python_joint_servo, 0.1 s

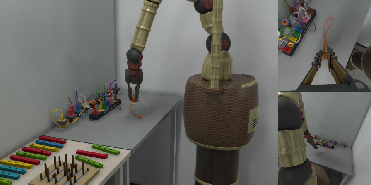R joints -42 21 25 114 -51 31 -40, 432 214 127, 24 -32 -92, -77 -63 1, 16. Torso joints 301. Base. Camera -664 1892 734, 51 -81 -28, -85 -53 0
arm.servo_j([-0.733, 0.374, 0.444, 1.998, -0.895, 0.534, -0.700])
arm.gripper.move(0.016)
torso.move(0.301)
base.move(0.000, 0.000, 0.000)

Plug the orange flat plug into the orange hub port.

arm.servo_j([-0.826, 0.363, 0.550, 1.935, -1.249, 0.651, -0.491])
arm.gripper.move(0.000)
